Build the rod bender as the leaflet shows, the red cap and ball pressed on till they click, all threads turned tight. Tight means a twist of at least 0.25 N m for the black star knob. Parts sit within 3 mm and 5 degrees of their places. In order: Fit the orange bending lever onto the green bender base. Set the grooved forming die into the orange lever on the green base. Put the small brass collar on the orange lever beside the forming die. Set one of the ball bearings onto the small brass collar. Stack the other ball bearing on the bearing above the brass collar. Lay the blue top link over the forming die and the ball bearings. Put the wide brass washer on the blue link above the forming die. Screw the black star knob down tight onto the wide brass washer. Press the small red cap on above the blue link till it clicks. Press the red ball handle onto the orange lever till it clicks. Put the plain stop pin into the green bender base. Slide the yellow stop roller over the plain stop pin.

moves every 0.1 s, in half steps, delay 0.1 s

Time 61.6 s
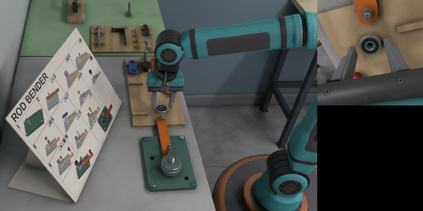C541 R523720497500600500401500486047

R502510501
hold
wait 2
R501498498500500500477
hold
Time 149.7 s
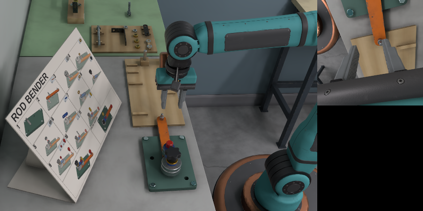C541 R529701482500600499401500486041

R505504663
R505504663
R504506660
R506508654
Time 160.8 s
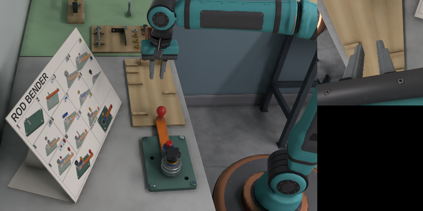C541 R516698515500600499401500486022

R472496655
R473496653
R472500648
R478508628
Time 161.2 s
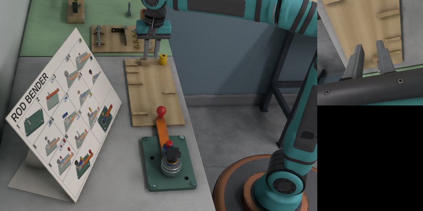C541 R511698543500600499401500486022

R482518601
R490520561
R495516528
R500508507
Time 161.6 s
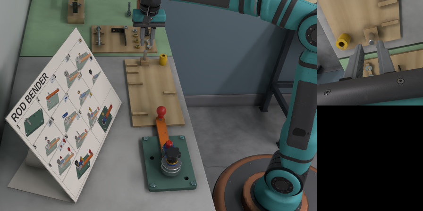C541 R507700563500600499401500486022

hold
hold
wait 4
R501498496
hold
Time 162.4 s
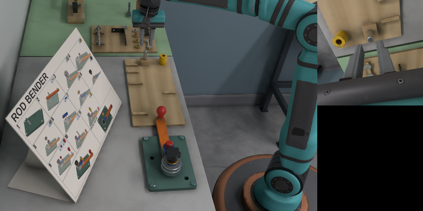C541 R507702564500600500401500486022

hold
hold
R503512495
R503528492
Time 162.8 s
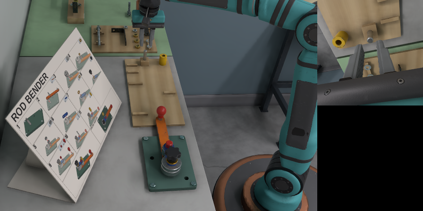C541 R507702563500600500401500486022

R502546494
R501550496
R501542498
R501526498
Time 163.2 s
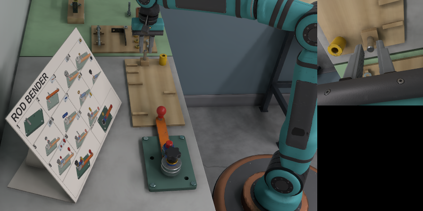C541 R507710563500600500401500486022

hold
hold
hold
R501498498500502500478
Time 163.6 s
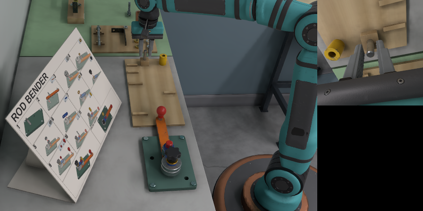C541 R507713563500600500401500486022

hold
hold
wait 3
R502480497
R502462497
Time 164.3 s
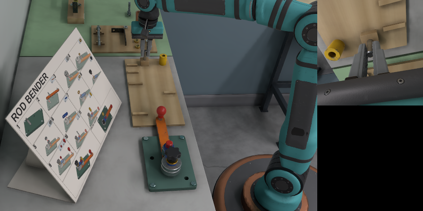C541 R507713563500600500401500487010

R503438495
R503428485
R505428450
R508438411
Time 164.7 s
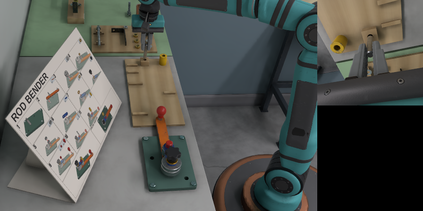C541 R507704562500600500401500487010

R512458375
R515474358
R514486348
R514490348
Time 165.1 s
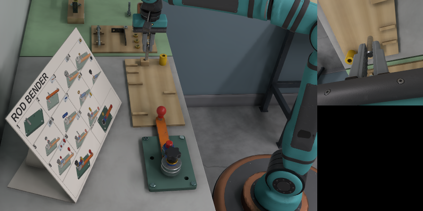C541 R509696543500600500401500486010

R513492346
R514492348
R514490348
R514490348
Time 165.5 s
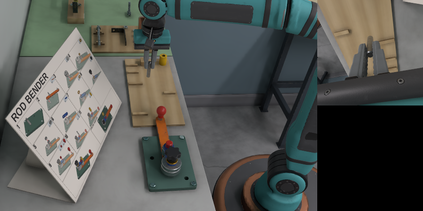C541 R511694515500600501401500487010

R514492348
R514492348
R514492348
R513492346
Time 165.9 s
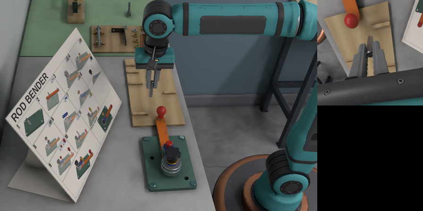C541 R513693488500600501401500486010

R513494346
R512502351
R512530365
R510560386
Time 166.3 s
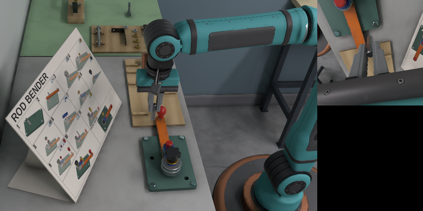C541 R515692460500600501401500487010

R507580422
R505578457
R503558485
R502536497
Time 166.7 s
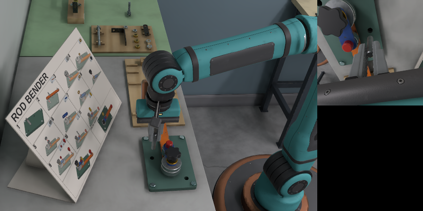C541 R516704444500600500401500486010

R502514501
hold
hold
hold
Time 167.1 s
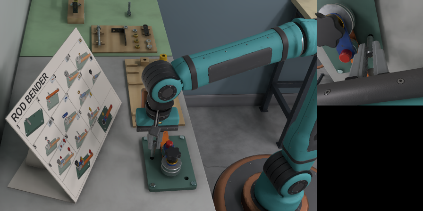C541 R517709444500600500401500486010

hold
hold
R502498504
R501498506
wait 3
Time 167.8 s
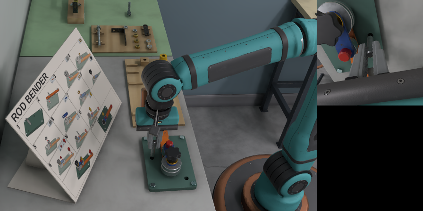C541 R516709444500600500401500486010

R503506499
R503516499
R503520499
R502516501
hold
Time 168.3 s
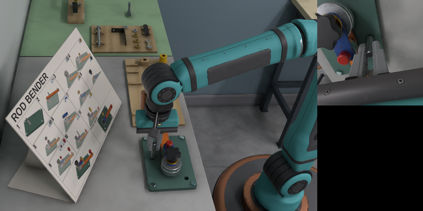C541 R517712444500600500401500486010

hold
hold
R502502501
R502506501
R502508501
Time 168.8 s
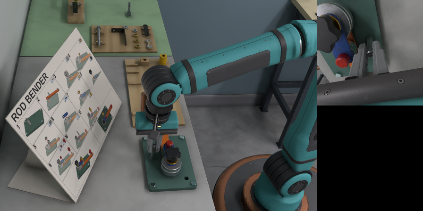C541 R516713444500600500401500486010

R502506501
hold
hold
hold
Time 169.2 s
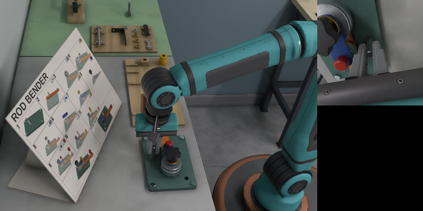C541 R516715444500600500401500486010

R502498501500500500510
hold
hold
hold
hold
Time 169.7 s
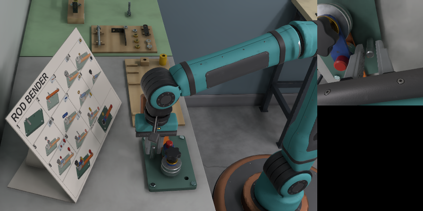C541 R516715444500600500401500486020

hold
hold
hold
hold
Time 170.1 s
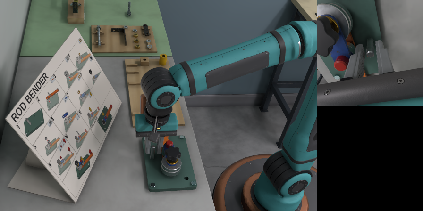C541 R516715444500600500401500486020

hold
R502480501
R503460502
R504440515500498500500
R505436535500496500503
R506448577500494500500
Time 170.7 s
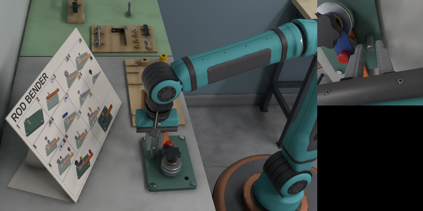C541 R517709445500600500401500486020

R510466613500492500504
R512484642500490500500
R511492650500488500505
R511500655502486501500
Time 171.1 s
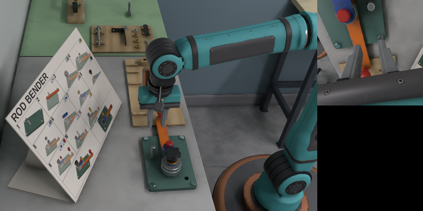C541 R518702462500600499402500481027

R511500655502486501504
R512500656502486501500
R512500656503486499500
R512500656503486499500
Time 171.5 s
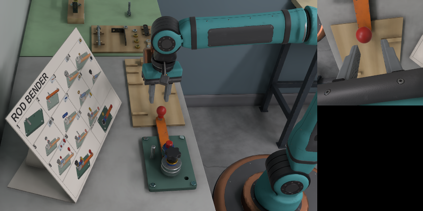C541 R519702490500600499404499473036

R512500653503486499500
R511502655502486501500
R512502656502486501500
R512502656503486499500
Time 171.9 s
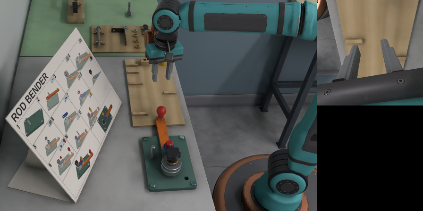C541 R521703517500600499406500465036

R511500655503486499500
R510502652503488499500
R511506648502490501500
R511512626503492499500
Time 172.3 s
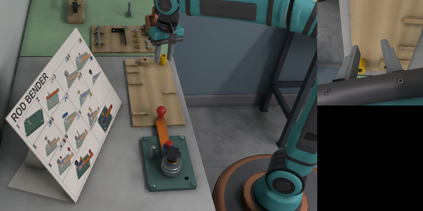C541 R523703545500600499410499457036

R508520598503494499500
R505522559
R502518528
R503510507
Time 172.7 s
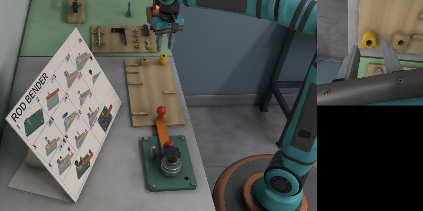C541 R524706565500600499412500453036

hold
hold
hold
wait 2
R501496496
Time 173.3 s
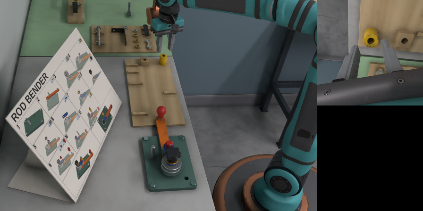C541 R525708566500600500412500453036

hold
hold
R502498497
hold
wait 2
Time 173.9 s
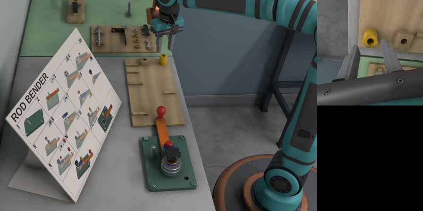C541 R525708565500600500412500453036

R501512498
R501528498
R501544498
R501548498
R501540498
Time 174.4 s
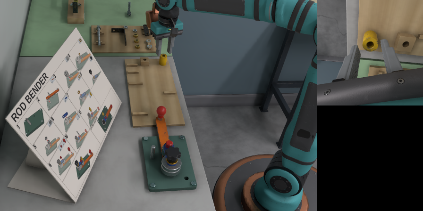C541 R524712565500600500412500453036

R501524498
R502510497
hold
hold
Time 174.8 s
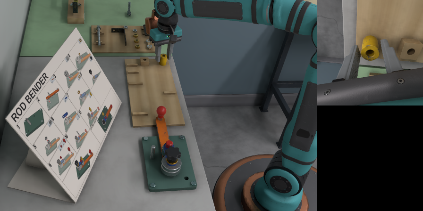C541 R524718565500600500412500453036

hold
R501498498500500500478
hold
hold
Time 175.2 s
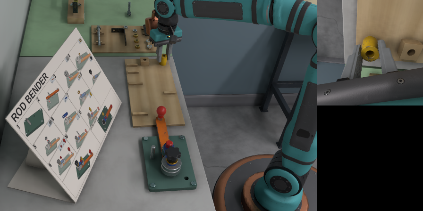C541 R524718565500600500412500453027

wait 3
R501480496500498500500
R501462484500496500500
R499446448502490501500
R496444410502486501500
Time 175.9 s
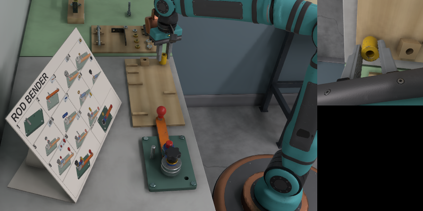C541 R524716565500600500412500452027

R495450376500480500500
R494460360499478502500
R494470353497474501500
R493472350499474502500
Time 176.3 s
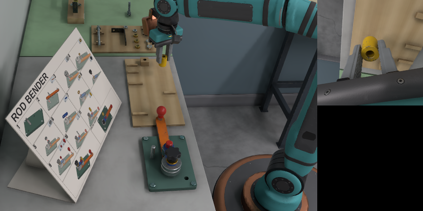C541 R523707545500600501418501443027

R491472351498472499500
R491472351498470499500
R492472352497468501500
R493472350499468502500
